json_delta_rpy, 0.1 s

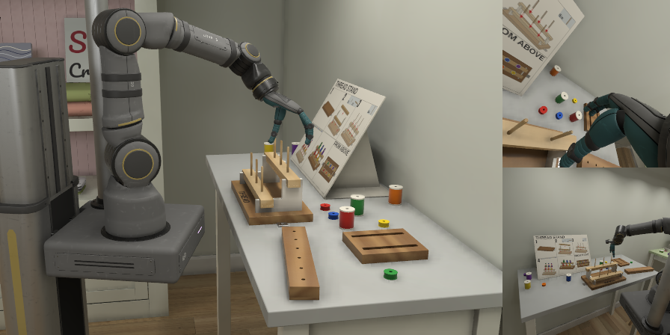R 384 177 181, 4 -11 -99, 97 -22 6, 76, tips 12 -7 104, 20 81 105, 5 83 105. Base. Camera 455 -1139 465, -12 96 -26, 99 12 0

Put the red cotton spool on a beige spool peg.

{"arm": {"position": {"x": 17.8, "y": -11.4, "z": -6.7}, "rotation": {"roll": 0.8, "pitch": 0.2, "yaw": -0.3}, "grip": 0.70, "middle": {"middle_x": 0.0, "middle_y": -3.8, "middle_z": -0.2}}}
